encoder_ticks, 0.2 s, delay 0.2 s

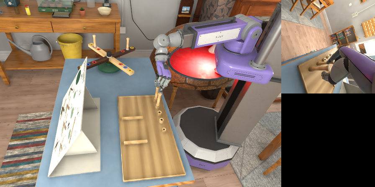R joints -33 86 39 42 -77 -118, 465 406 105, 26 28 -92, -73 69 0, 12, tips 15 26 122, 15 69 123, 6 36 87, -8 31 78, -18 32 70. Torso joints 640. Camera 427 1177 730, 13 -73 -67, -97 -24 8
1673,3025,39,2528,1168,702,12,15,26,122,15,69,123,6,36,87,-8,31,78,-18,32,70,640

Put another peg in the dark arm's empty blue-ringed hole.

1672,3008,46,2530,1183,691,2,15,35,122,15,66,123,6,36,87,-8,31,78,-18,32,70,640
